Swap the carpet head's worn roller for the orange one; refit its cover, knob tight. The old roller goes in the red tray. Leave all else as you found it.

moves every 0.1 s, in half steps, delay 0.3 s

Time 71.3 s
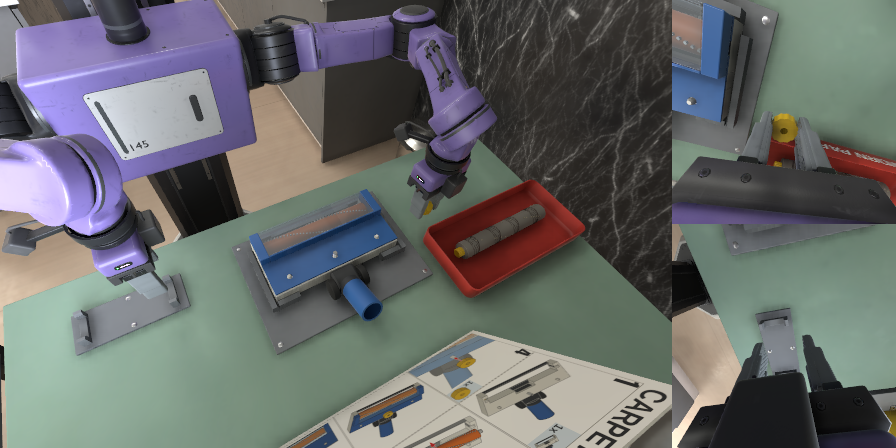C556 R440620306500600500548500412047e356555307 L551633352500600500578500563031e546592435

L398498438498410501500
L398500440498410501500e492462431
L398500438498410501500e487460426
L398500438498412501500e479452424
L405502443498420501500e473444429
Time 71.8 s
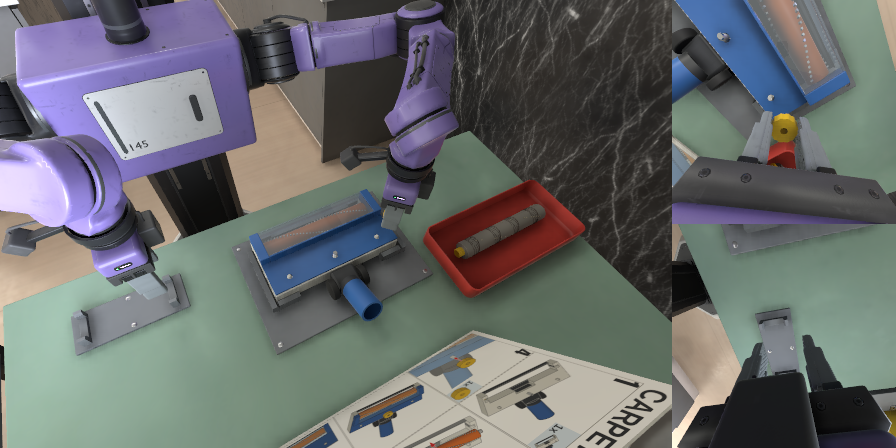C556 R440620305500600500548500412047e356555307 L531627340501600501520499598031e547584423

L418506453498432501500e456414444
L445516468498452501500e459422464
L474526482498472501500e471448481
L492524493e490482494
hold
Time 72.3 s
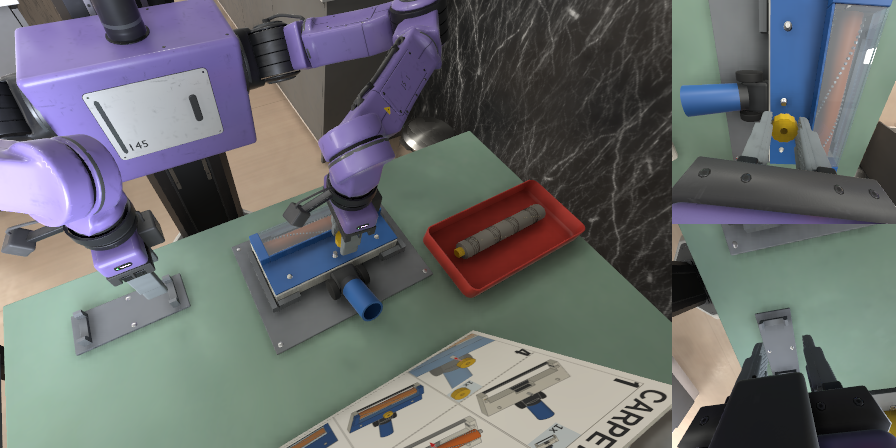C556 R440620305500600500548500412047e356555307 L510628327500600501460499592031e541572406

L500504500
hold
hold
hold
hold
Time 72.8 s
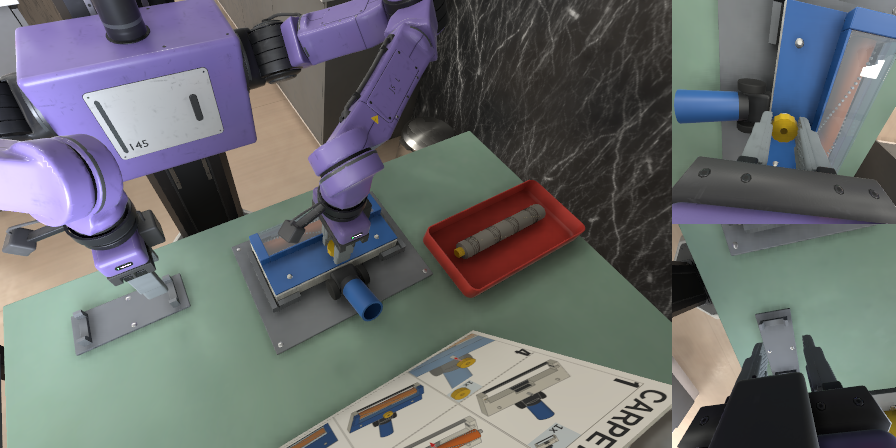C556 R440620305500600500548500412047e356555307 L508632326500600500453499588031e538565403

L500502500
L499506498
L497510499e495492498
L499512498e493488499
L500510500e491486500
L500510500e493490499
L500510500e493490499
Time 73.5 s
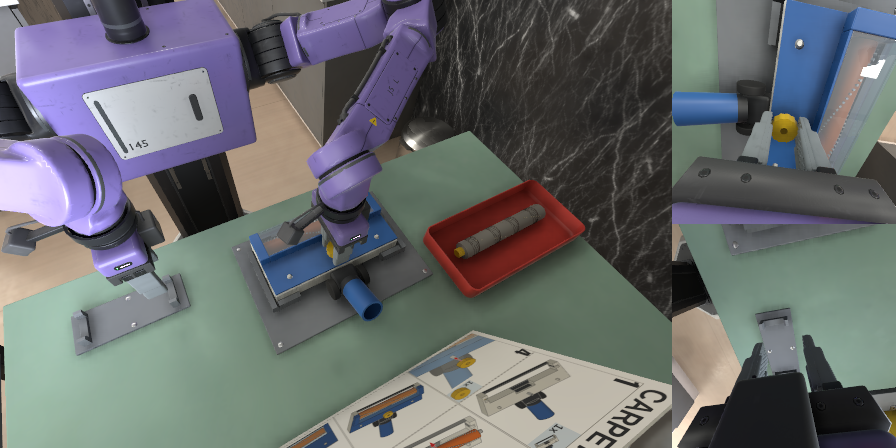C556 R440620305500600500548500412047e356555307 L508633326500600500453500588031e537565403

L499512498e493488499
L499510498
hold
hold
L500500500
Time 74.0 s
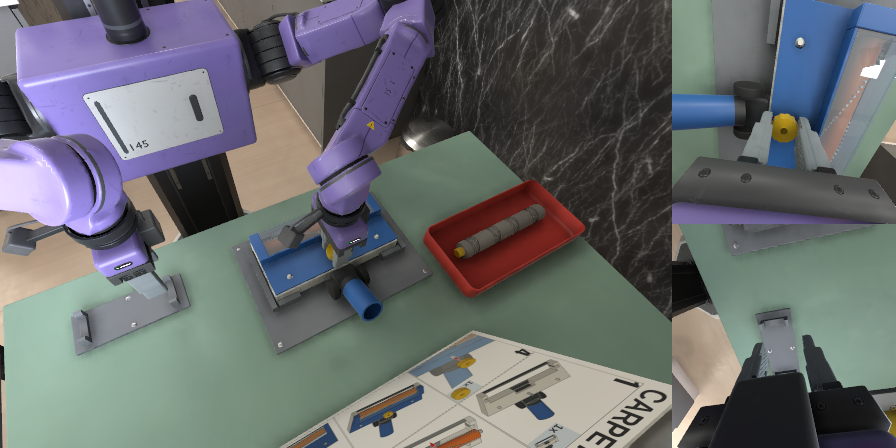C556 R440620306500600500548500412047e356555307 L508635326500600501453499588031e536562403

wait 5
L499500498500544500500e497496499
L499500498500588500500
L499500498500620500500
L500500500500628500500e522538500
L500500500500630500500
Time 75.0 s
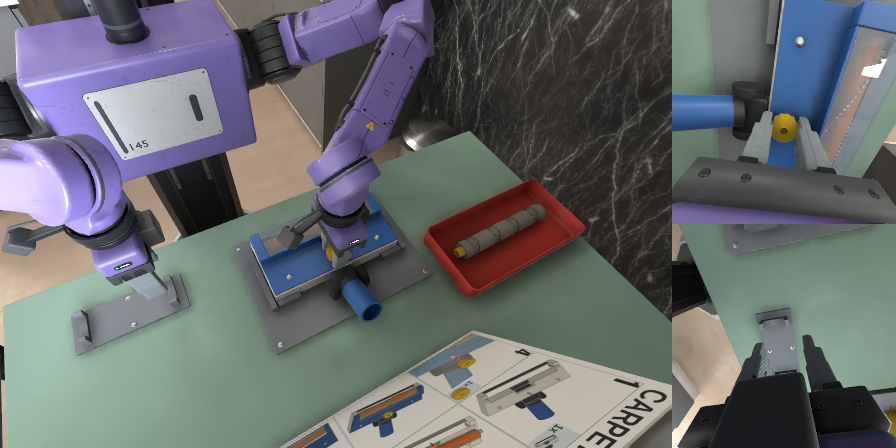C556 R440620306500600500548500412047e356555307 L508636326500600500458500591031e535562403

L500500500500630500500e521544499
L497500499500628500500
L497500499500628500500e516540497
L497500499500628500500
L500500500500628500500
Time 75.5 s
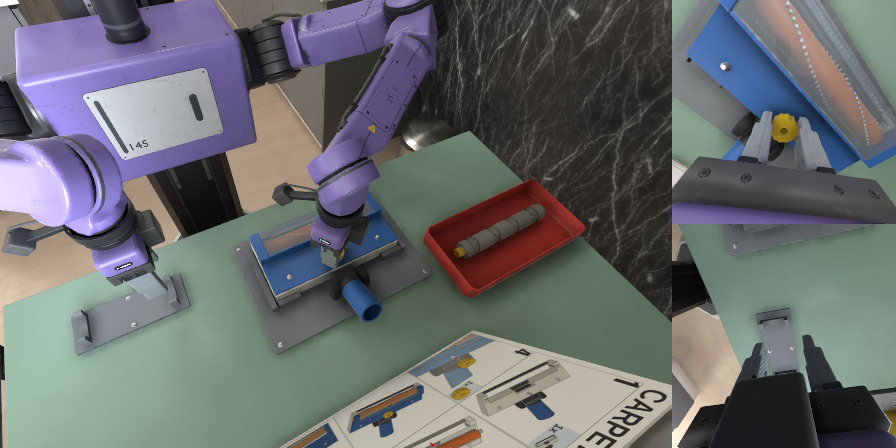C556 R440620305500600500548500412047e356555307 L508636326500600500552500586031e539568403

L500500500500628500500e510532498
L498500501500628500500
L497500499500628500500e509536496
L497500499500630500500
L497500499500630500500e508538494
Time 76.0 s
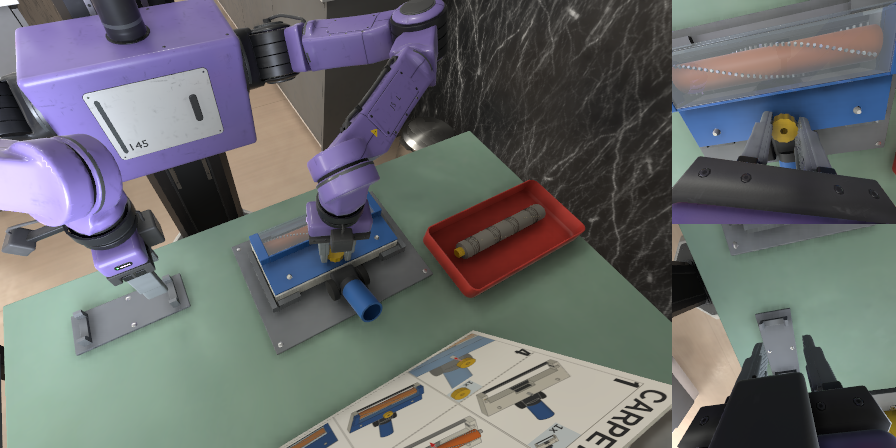C556 R440620305500600500548500412047e356555307 L508636326500600500600500503031e542576402

L497500499500630500500
L497500499500628500500
L498500501500628500500e505530496
L498500501500628500500
L498500501500628500500e503536492
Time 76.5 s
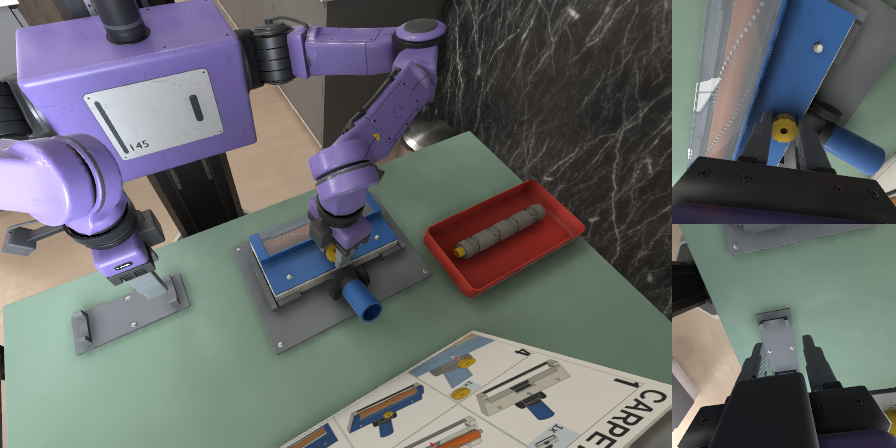C556 R440620306500600500548500412047e356555307 L508636326500600500556500417031e544584402

L497500499500628500500
L497500499500630500500
L497500499500630500500e500532491
L497500499500630500500
L498500501500628500500
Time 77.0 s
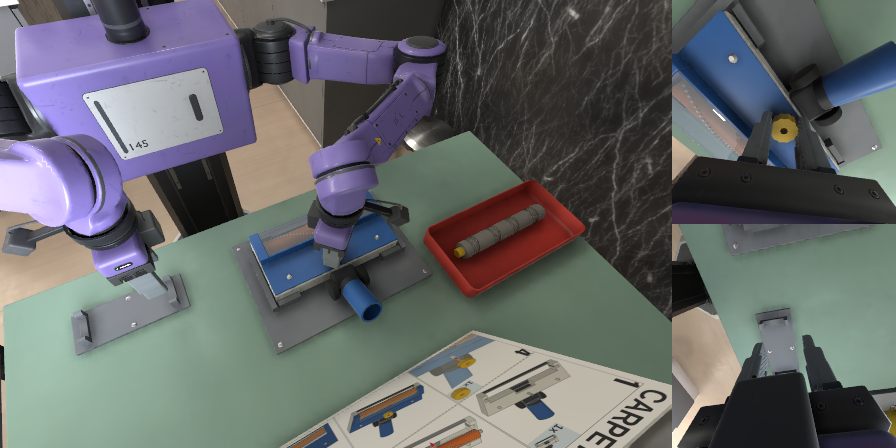C556 R440620305500600500548500412047e356555307 L508636326500600500461500408031e545591401

L498500501500628500500e499532494
L498500501500628500500
L500500500500622500500
L499500498500584500500e497524493
L499500498500542500500
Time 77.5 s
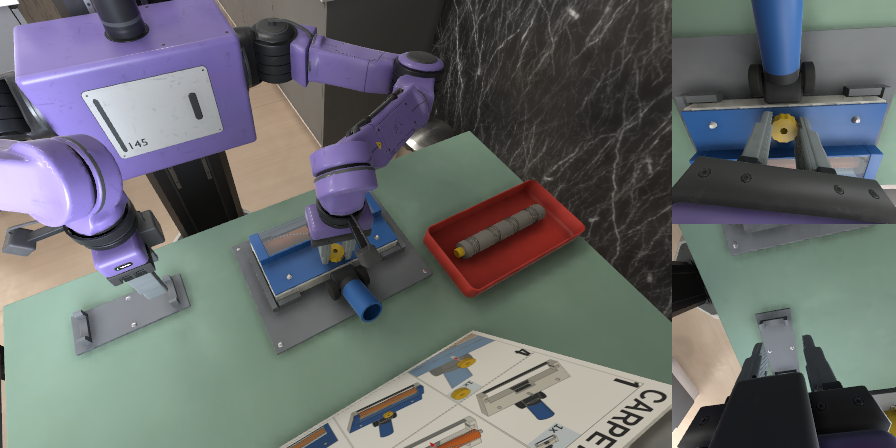C556 R440620305500600500548500412047e356555307 L508636326500600500401500484031e545597399

hold
hold
hold
L500500500500500500511
hold
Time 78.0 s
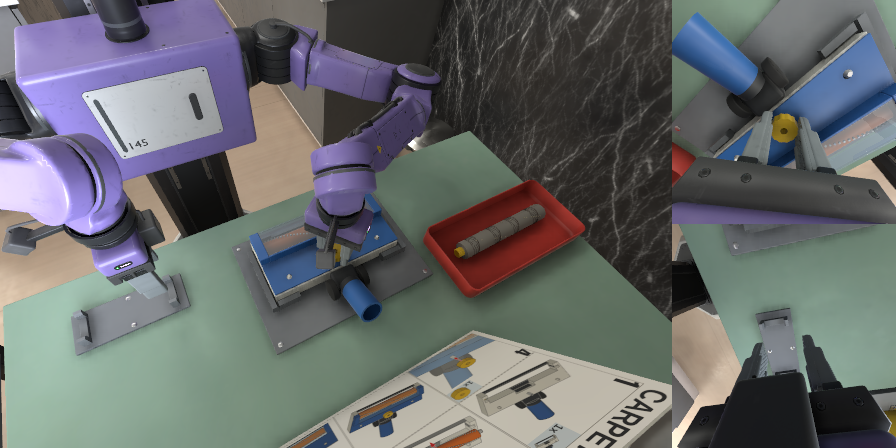C556 R440620306500600500548500412047e356555307 L508636326500600500408500540031e544602398

hold
hold
L498500501500492500500
L498500501500452500500
L500500500500408500500
L500500500500378500500e503472507
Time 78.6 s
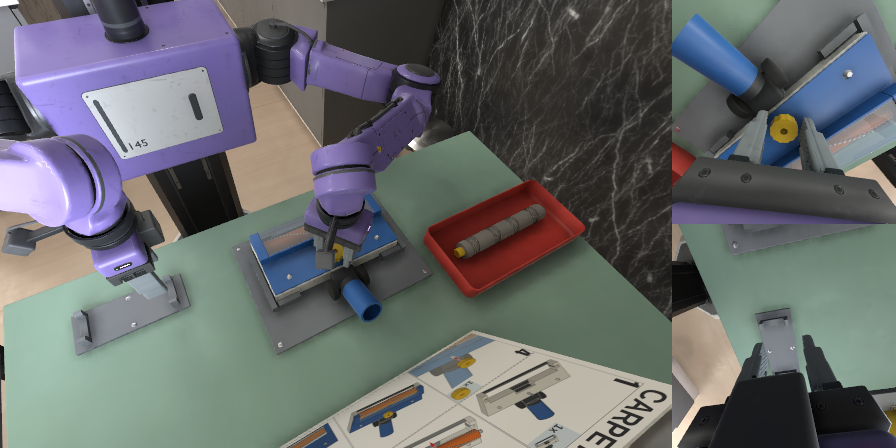C556 R440620305500600500548500412047e356555307 L508636325500600500408500540042e544602398

L500500500500368500500
L500498500500366500500
L500498500500366500500e500470504
L500498500500366500500
L500500500500366500500
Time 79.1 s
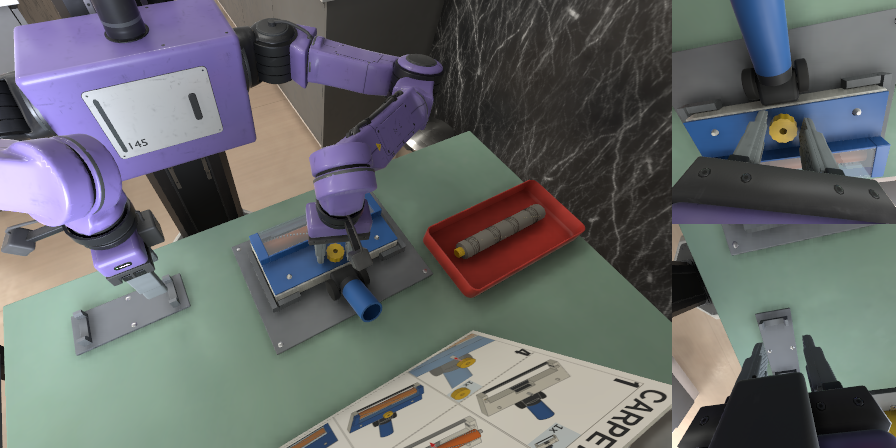C556 R440620305500600500548500412047e356555307 L508636326500600500403500476042e545597399

L500500500500366500500e496464506
L500500500500366500500
L500500500500366500500e496470506
L500498500500366500500
L500500500500366500500e496476502
